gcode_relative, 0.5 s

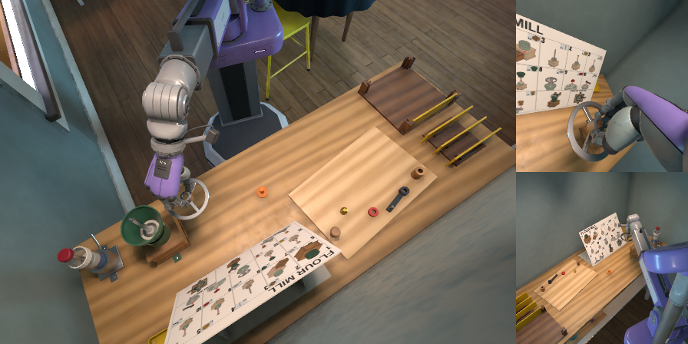R 726 -212 272, 0 0 -100, 84 -55 -1, 17, tips 15 31 122, 24 64 123, 7 62 122, -8 29 64, -16 31 56. Base. Camera 980 -52 843, -42 4 -91, 25 97 -8

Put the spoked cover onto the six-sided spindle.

G91 G1 X9.6 Y-111.8 Z32.4 A0.2 B-0.1 C-7.8 S2.5
